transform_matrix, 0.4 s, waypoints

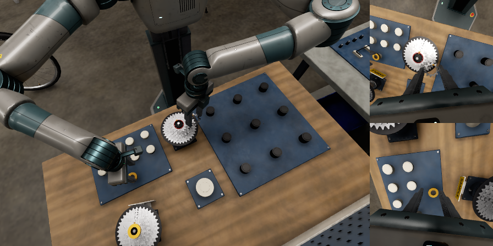R 582 -369 73, 0 0 -100, 99 -17 0, 54. L 491 -73 162, 4 -7 -100, -47 88 -8, 50. Base. Camera 797 -178 799, -42 9 -90, 33 94 -6
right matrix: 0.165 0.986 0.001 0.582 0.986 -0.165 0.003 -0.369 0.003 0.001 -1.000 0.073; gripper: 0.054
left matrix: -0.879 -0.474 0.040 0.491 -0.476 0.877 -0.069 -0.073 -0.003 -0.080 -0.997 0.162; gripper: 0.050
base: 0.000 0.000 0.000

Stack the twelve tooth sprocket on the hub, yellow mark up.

right matrix: -0.120 0.993 0.006 0.590 0.993 0.120 0.004 -0.387 0.003 0.006 -1.000 0.057
left matrix: -0.825 -0.562 0.068 0.477 -0.566 0.820 -0.084 -0.133 -0.009 -0.108 -0.994 0.151; gripper: 0.040
base: 0.000 0.001 0.000
